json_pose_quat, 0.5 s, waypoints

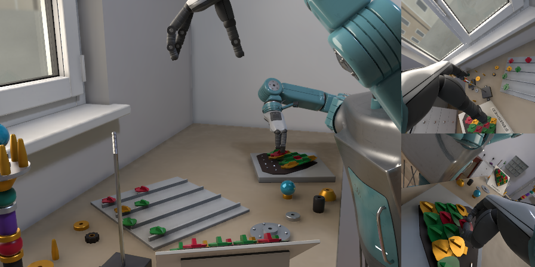R 285 -406 57, -9 7 -99, 15 99 6, 0, tips 18 36 106, 19 52 108, 7 45 63. L 561 87 415, 0 0 -100, -100 0 0, 96, tips 15 12 123, 21 -106 124, 4 -106 125. Base. Camera 618 846 464, -5 -96 -26, -100 6 -1
{"right": {"position": [0.285, -0.406, 0.057], "rotation": [0.047, -0.074, -0.996, -0.034], "gripper": 0.000, "thumb": [0.018, 0.036, 0.106], "index": [0.019, 0.052, 0.108], "middle": [0.007, 0.045, 0.063]}, "left": {"position": [0.561, 0.087, 0.415], "rotation": [0.000, 0.707, -0.707, 0.000], "gripper": 0.096, "thumb": [0.015, 0.012, 0.123], "index": [0.021, -0.106, 0.124], "middle": [0.004, -0.106, 0.125]}, "base": [0.000, 0.000, 0.000]}

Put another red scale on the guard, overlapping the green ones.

{"right": {"position": [0.286, -0.406, 0.048], "rotation": [0.078, -0.075, -0.994, -0.030], "gripper": 0.001, "thumb": [0.018, 0.042, 0.103], "index": [0.020, 0.046, 0.105]}, "left": {"position": [0.561, 0.087, 0.416]}}
